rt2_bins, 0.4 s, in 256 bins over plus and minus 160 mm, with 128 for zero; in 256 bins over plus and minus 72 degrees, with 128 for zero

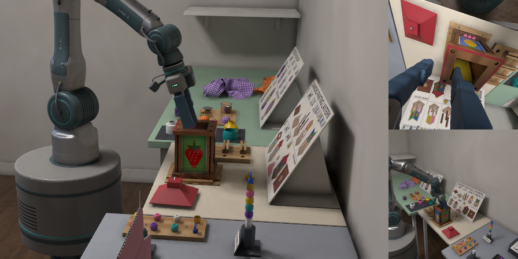R 181 -388 179, 20 -25 -95, 80 61 1, 43. Base. Camera -904 -1454 637, 68 66 -30, 70 -71 1

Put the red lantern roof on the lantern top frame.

0 89 99 127 145 128 77 102 128 128 128
